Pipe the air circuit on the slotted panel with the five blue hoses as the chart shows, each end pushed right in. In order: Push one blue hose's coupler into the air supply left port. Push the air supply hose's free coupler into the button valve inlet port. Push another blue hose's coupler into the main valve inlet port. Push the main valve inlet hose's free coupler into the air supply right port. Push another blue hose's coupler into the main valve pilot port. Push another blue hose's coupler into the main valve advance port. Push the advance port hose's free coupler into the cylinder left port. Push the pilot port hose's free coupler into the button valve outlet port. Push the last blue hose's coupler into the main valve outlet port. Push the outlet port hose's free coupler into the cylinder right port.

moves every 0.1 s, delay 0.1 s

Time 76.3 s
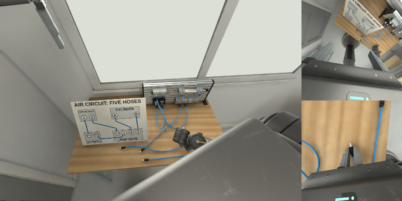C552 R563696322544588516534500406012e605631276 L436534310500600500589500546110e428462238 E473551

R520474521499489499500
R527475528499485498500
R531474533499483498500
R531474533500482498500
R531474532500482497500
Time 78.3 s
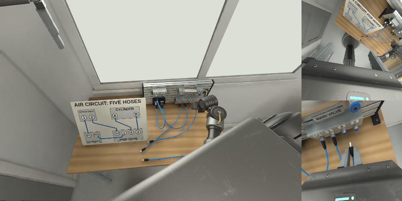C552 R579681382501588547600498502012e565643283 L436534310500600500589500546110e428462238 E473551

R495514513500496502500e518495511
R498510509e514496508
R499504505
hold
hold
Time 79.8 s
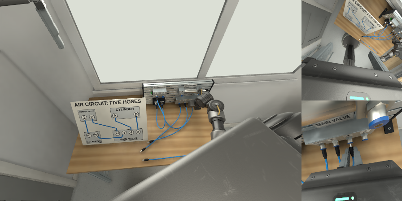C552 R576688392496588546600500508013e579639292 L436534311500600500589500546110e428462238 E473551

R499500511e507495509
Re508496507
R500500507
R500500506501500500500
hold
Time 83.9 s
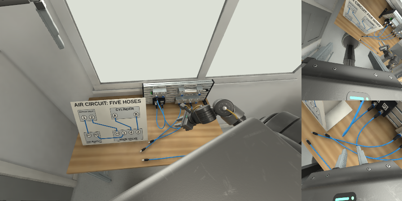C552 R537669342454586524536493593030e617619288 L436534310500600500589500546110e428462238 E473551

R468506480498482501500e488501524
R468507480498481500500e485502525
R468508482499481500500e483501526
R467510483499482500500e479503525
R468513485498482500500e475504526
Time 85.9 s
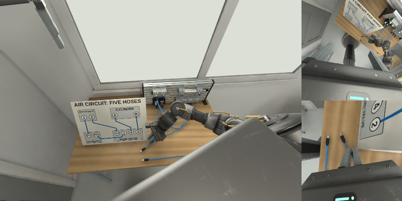C552 R496691324454587481463500593010e586626315 L436534310500600500589500546110e428462238 E473551

R493517497500500500500
R497514499
R500510500
R502506498
R502503495
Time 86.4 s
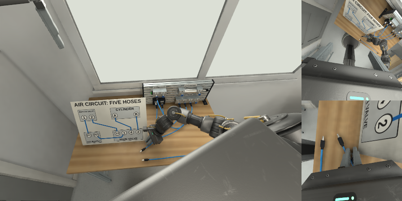C552 R494699323454587481462500593010e581629312 L436534310500600500589500546110e428462238 E473551

R502501495500500500509
R502500498
hold
hold
hold
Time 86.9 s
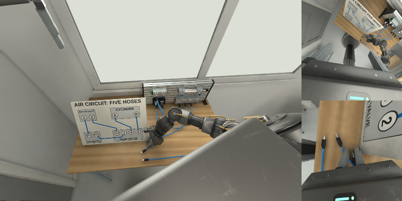C552 R494699321454586481462500593019e583629312 L436534310500600500589500546110e428462238 E473551

hold
hold
hold
R507501503500499500500
R513501506
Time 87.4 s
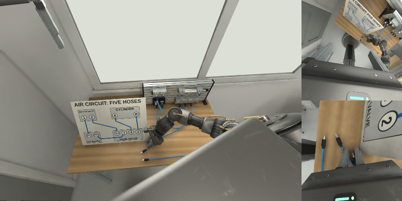C552 R495699322454586481462500593019e583629312 L436534310500600500589500546110e428462238 E473551

R514500507500499500500
R512500506500498500500
R510501506
R506501503
R503501501
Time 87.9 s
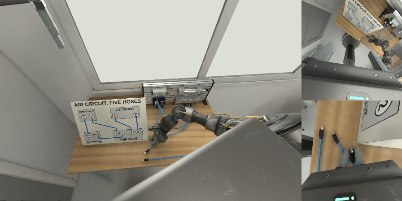C552 R501699325454586479460500592019e586626313 L436534310500600500589500546110e428462238 E473551

hold
hold
R501501501500500500481
hold
hold
R501501499500500499500
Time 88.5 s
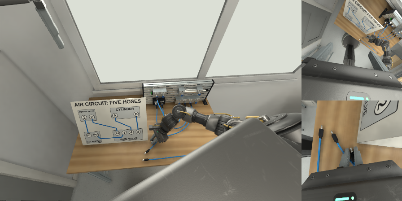C552 R501699325454586480460500592012e587626313 L436534310500600500589500546110e428462238 E473551

hold
hold
R501492499
R502485498e503498501
R507485492500497500500
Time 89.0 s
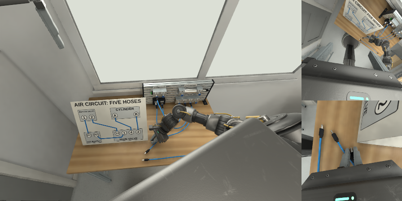C552 R502698325454587480460500592012e588626313 L436534310500600500589500546110e428462238 E473551

R514490482500493500500
R520495475500491500500
R522500474500491500500
R517507479499492501500
R510512488499495500500
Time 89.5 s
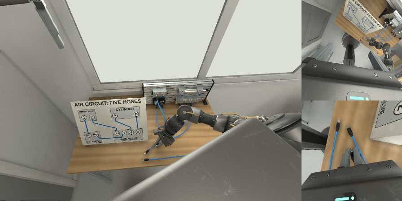C552 R510694315457587475449500586012e596623311 L436534310500600500589500546110e428462238 E473551

R505513494
R501511498500500500516
R500506500
hold
hold
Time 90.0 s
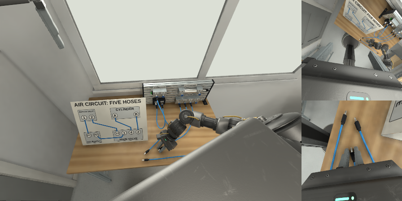C552 R513699312458586472446501584023e597624309 L436534310500600500589500546110e428462237 E473551

hold
R503499502
R506498504
R508498505
R508498505
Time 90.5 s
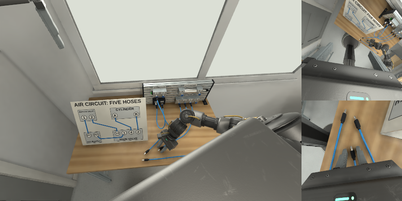C552 R514699313458586472446500584028e598623309 L436534310500600500589500546110e428462238 E473551

R505499503
hold
hold
hold
hold
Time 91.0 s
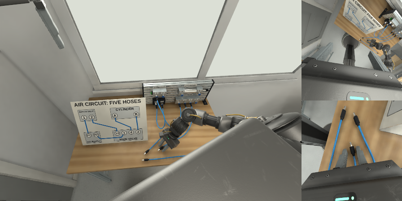C552 R516699315458586472446500584028e599622310 L436534310500600500589500546110e428462238 E473551

R499500500500498500500
R499501501501497500500
R499502501501497500500
R499503500
hold
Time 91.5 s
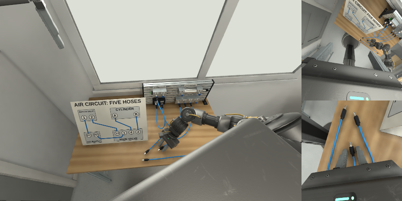C552 R516699315459587472443500582028e598622311 L436534310500600500589500546110e428462238 E473551

R500501500
R500501500500500500472
hold
hold
hold
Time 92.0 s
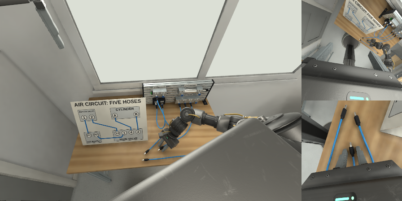C552 R516699315459587471442500582028e598622311 L436534310500600500589500546110e428462238 E473551

hold
hold
hold
hold
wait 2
R499492500
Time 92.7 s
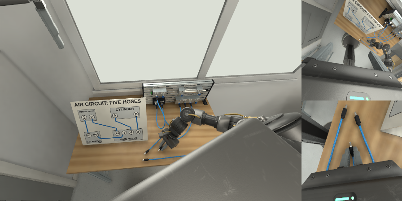C552 R516699315459587471442500582012e598622311 L436534310500600500589500546110e428462238 E473551

R500482501e504496501
R503476503500504500500
R506474505499508499500
R509475508499512499500
R511478511500516500500
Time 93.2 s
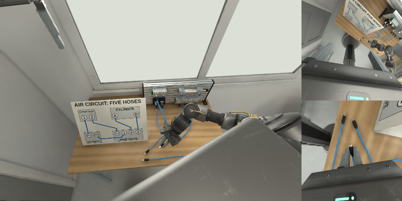C552 R518689317458587475450500586012e602619311 L436535310500600500589500546110e428462238 E473551

R513481513500518500500
R513483515500518499500
R513484517500518499500
R514485518500519499500
R514486519500519499500
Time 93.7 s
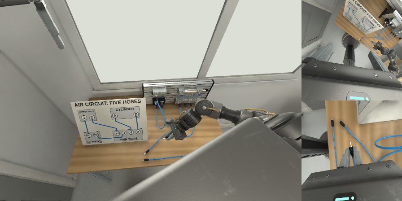C552 R525679325453588490482501598012e613612309 L436535310500600500589500546110e428462238 E473551

R513486519500518499500
R513487520500518499500
R513488520500519499500
R513488520500519499500
R514488521500518499500
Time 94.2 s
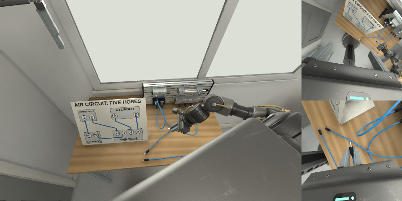C552 R532672336454589507518502598012e621604308 L436535310500600500589500546110e428462238 E473551

R514488521500518499500
R514489521501519499500e506493499
R513490521501519499500
R513491521501518499500
R513491522501518500500
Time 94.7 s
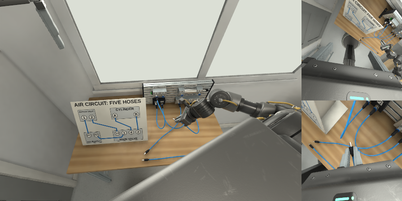C552 R540665347461589523551500586012e625599309 L436534310500600500589500546110e428462238 E473551

R512492522501518500500
R512493523501519500500
R512494523501519500500
R512495523501518500500
R512495523501518500500
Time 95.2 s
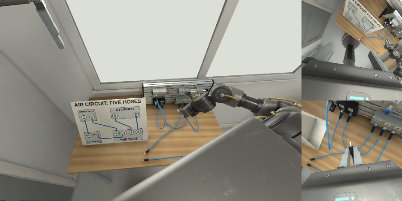C552 R547662360471589536578500563012e625597311 L436534310500600500589500546110e428462238 E473551

R511496522501519500500
R510497523501519500500
R509499523501518500500
R509499523501518500500
R509499522502517500500
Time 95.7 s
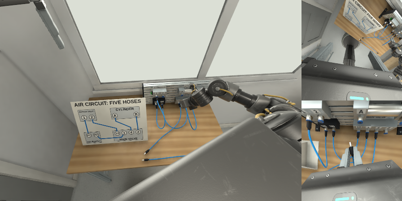C552 R553660373485588545595500532012e621598315 L436534310500600500589500546110e428462238 E473551

R507500520502516500500
R505504519501512500500
R503507518501508500500
R502508515500505500500
R500507510
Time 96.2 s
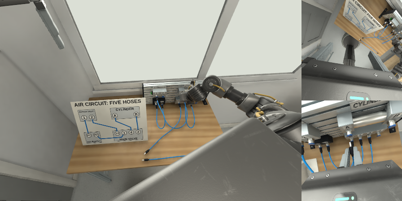C552 R556662384496587549600500510012e614602319 L436534310500600500589500546110e428462238 E473551

R500504505
R500500501501500500500
hold
hold
R500500500
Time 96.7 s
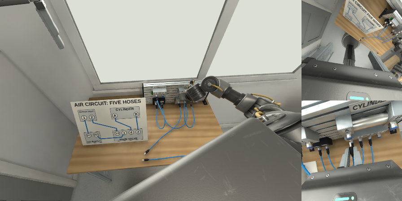C552 R555663386496587550600500509012e613603319 L436534310500600500589500546110e428462238 E473551

R500500501
R499500503
R499500505500500501500
R499500505
R500500505500500500508
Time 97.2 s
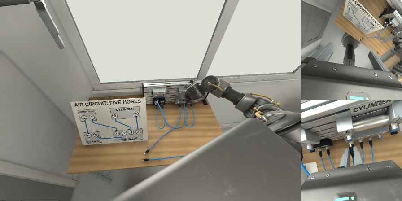C552 R555664387495587550600500509012e613604319 L436534310500600500589500546110e428462238 E473551

R499500505
R499499506
R499500507
R499500510
R499500510
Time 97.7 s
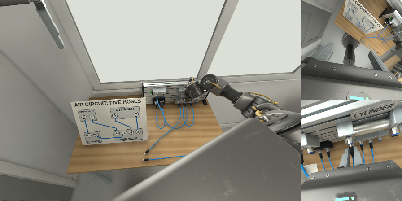C552 R555664391495587549600500509013e611604321 L436534311500600500589500546110e428462238 E473551

R499500511
R499500509
hold
hold
R500500505
R500500502e502503495
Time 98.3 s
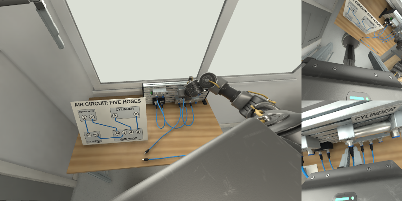C552 R555664393496587548600500509013e609604323 L436534311500600500589500546110e428462238 E473551

R500500499
R500500498
R500500497
hold
hold
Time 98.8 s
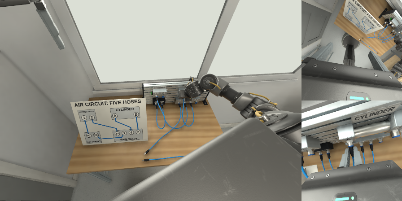C552 R555664391496587550600500509013e610605320 L436535310500600500589500546110e428462237 E473551

R499500498500500500515
R499500498500500500513
hold
hold
R500499499
hold
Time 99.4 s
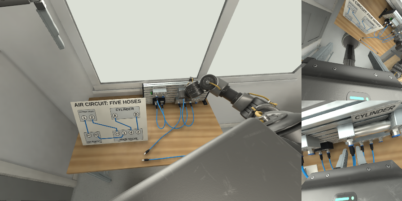C552 R555664391496586550600500508026e610605321 L436535310500600500589500546110e428462238 E473551

R500496499
R500488496
R499480491500498500500
R495477486500493500500e509484506
R490480482500488500504e513479505
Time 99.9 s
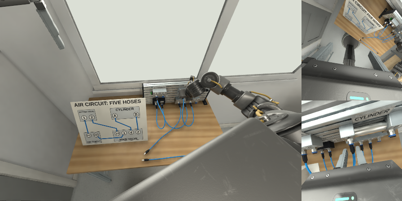C552 R555659389495586550600500510026e611603321 L436535310500600500589500546110e428462237 E473551

R487487479500484500500
R484493478499482500500
R483496477499481500500
R483498477499482500500
R483499477500482500500
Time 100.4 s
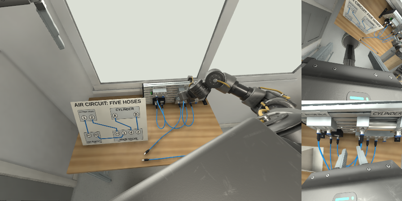C552 R547652378481587546592500538030e617596321 L436535310500600500589500546110e428462238 E473551

R482500476500481500500
R482501476499481500500
R482503476499481500500
R482505476499482500500
R482506476499482500500
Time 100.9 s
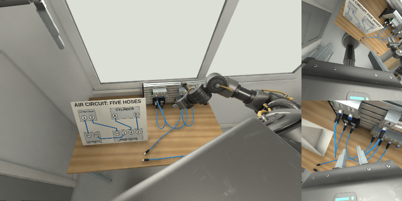C552 R538653365467587536573500568030e619596319 L436535310500600500589500546110e428462238 E473551

R482507476500481500500
R482509477500481500500
R482511476499482500500
R482512477499482500500
R481512477500481500500
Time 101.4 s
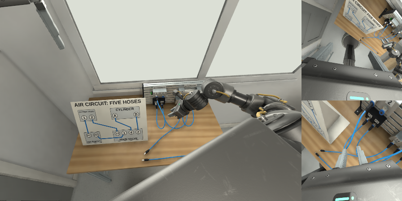C552 R528657352457587522546500589030e617600318 L436535310500600500589500546110e428462238 E473551

R481513478500482500500
R481514478499482500500
R481514478499481500500
R481514477500481500500
R482514477500482500500
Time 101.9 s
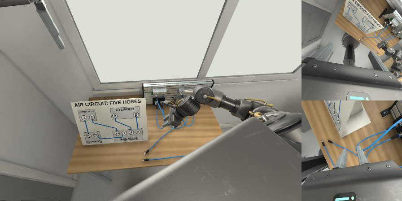C552 R518665339452588505511501599030e609608318 L436535310500600500589500546110e428462238 E473551

R482514478500482500500
R481514478500482500500e481510506
R481515478499482501500e481508508
R482515478499482501500
R482515478500481500500e478507508
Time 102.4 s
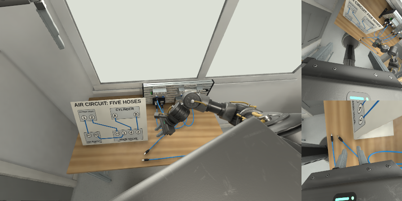C552 R508673327453587488477501597030e599614321 L436535310500600500589500546110e428462238 E473551

R482514478500481500500e477504511
R482514478500482501500e476505510
R483514478500483501500e476504510
R486512481500485500500e477501510
R489512485500487500500
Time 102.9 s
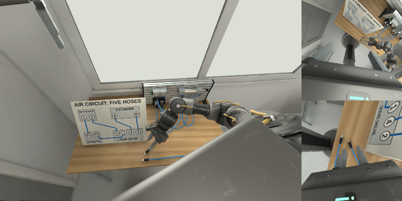C552 R498681315459587472445500583030e587617325 L436534310500600500589500546110e428462238 E473551

R492513490500491500500
R496512494500495500500
R498506498
R500502500
hold
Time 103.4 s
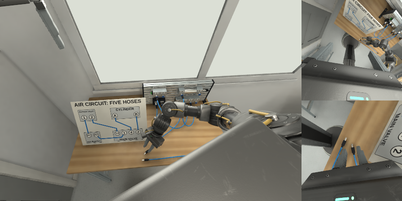C552 R494687310463587466433500574030e579619326 L436535310500600500589500546110e428462238 E473551

hold
R500507499
R500515499
R500519498
R499519499
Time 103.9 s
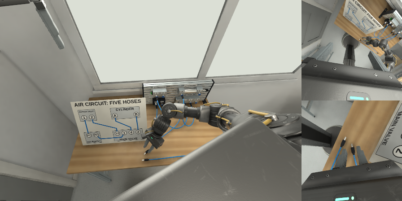C552 R494690310463587466433500574030e579620325 L436534310500600500589500546110e428462238 E473551

R500517499
R500514500
R500510500
R500507500
hold
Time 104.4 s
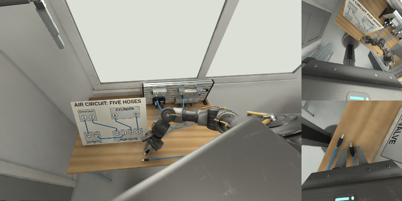C552 R494699309463587466433500574030e578623323 L436534310500600500589500546110e428462238 E473551

R500501500
R500501500500501500470
hold
R500501500500500500500
hold
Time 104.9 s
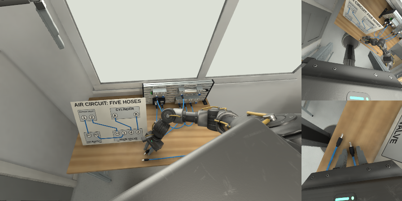C552 R494700310463587467434500575022e578623322 L436534310500600500589500546110e428462238 E473551

hold
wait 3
R500492499
R501483499
R505477502500504499500
R510477504500508499500
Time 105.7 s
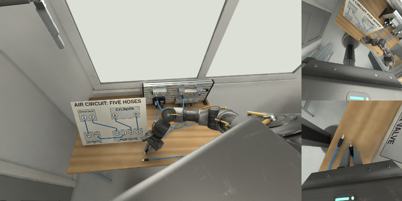C552 R494696309463587467433500575012e579622323 L436534310500600500589500546110e428462238 E473551

R515480506500512498500
R520485508499516497500
R521487509500518498500
R522487509500518497500
R522487509500518497500
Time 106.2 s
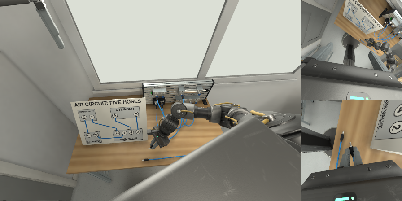C552 R503686313459588477454502589012e592617323 L436534310500600500589500546110e428462238 E473551

R522487509500518497500
R522486510500518497500
R521486509500518498500
R521486510500518498500
R521487510500518498500
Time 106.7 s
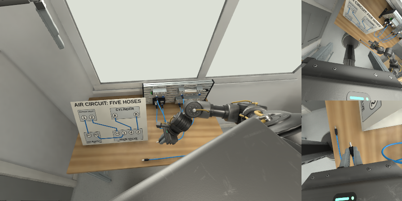C552 R515678319458591491488504599012e606609321 L436534310500600500589500546110e428462238 E473551

R520486512501518498500
R519486512501518498500
R517485514500519498500
R515485516500518498500
R511485520501518499500
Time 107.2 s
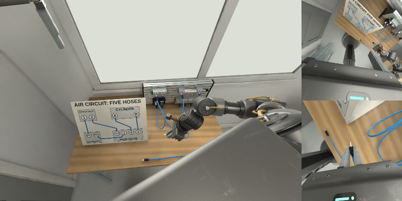C552 R526670325461592506523503597012e615601320 L436534310500600500589500546110e428462238 E473551

R507484523502518500500
R503483527502518500500
R500483531502518501500
R498484533502518501500
R496484533502519502500
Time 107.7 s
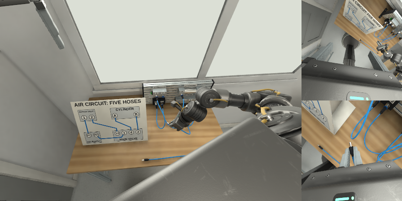C552 R529662339466592521555501584012e615595324 L436534310500600500589500546110e428462238 E473551

R495485533502519502500e485494518
R495486534503519501500e483489523
R494488533503518501500e482486524
R494491532502518501500e481486523
R494496531502518501500e479488521
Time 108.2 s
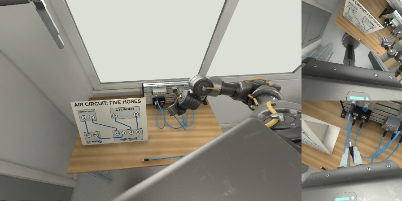C552 R527654357473589536581500559012e607590335 L436534310500600500589500546110e428462238 E473551

R494500529502518501500e477490519
R494505527502519501500e475491518
R494508525502519500500e474492519
R495511520502517500500e474495515
R497513516502515500500e478498511
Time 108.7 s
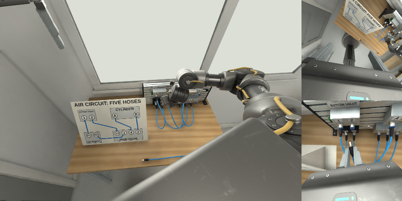C552 R523655373486588546596501527012e594585345 L436535310500600500589500546110e428462238 E473551

R498514515501511500500
R498514514501508499500
R498512512
R499509509500501500500
R500505504
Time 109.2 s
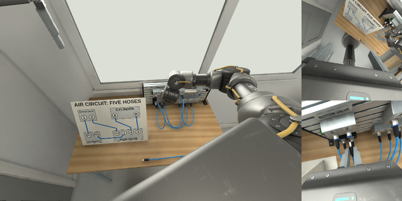C552 R522662381496587550600500508012e585586348 L436534310500600500589500546110e428462238 E473551

R500501501
hold
hold
R500499501
R499499504
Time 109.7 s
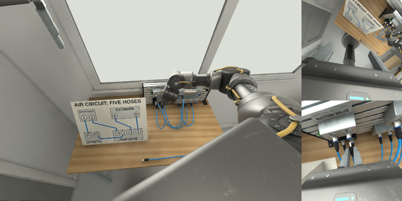C552 R522663383496587550600500509012e586587348 L436534310500600500589500546110e428462238 E473551

R499500505
R499500504500500500508
R500500504
R500499506
R499499508
